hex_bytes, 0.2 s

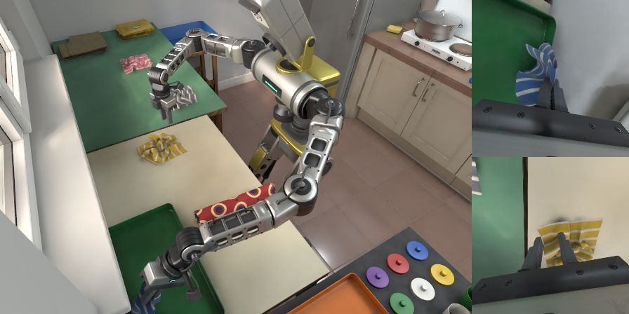R -296 821 1028, 0 100 0, 76 0 -66, 29. L -221 794 272, -57 75 -33, -66 -66 -37, 3. Base. Camera 919, 0 72 70, 100 0 0

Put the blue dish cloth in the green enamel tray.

800800800800800800BD083A74279E83880D807F2D800800800
